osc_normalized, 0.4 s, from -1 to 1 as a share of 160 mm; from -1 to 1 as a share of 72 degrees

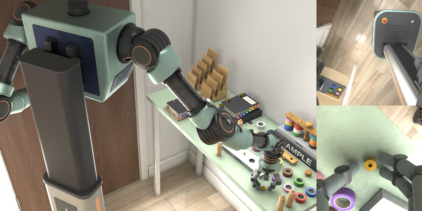R 315 -604 17, -1 1 -100, -20 98 1, 28, tips 0 -23 145, 12 22 146, -12 22 146. L 140 242 139, -1 1 -100, -2 -100 -1, 126, tips 0 75 145, 12 -74 147, -12 -74 147. Base. Camera -836 -768 1206, 71 40 -58, 48 -88 -2

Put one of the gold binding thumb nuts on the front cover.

[0.000, 0.000, 0.000, 0.000, 0.000, 0.000, 0.69, 0.000, 0.026, -0.001, 0.000, -0.030, -0.001, 0.000, -0.026, -0.001, 0.000, 0.000, 0.000, 0.000, 0.000, 0.000, -1.00, 0.000, 0.000, 0.000, 0.000, 0.000, 0.000, 0.000, 0.000, 0.000, 0.000, 0.000, 0.000]
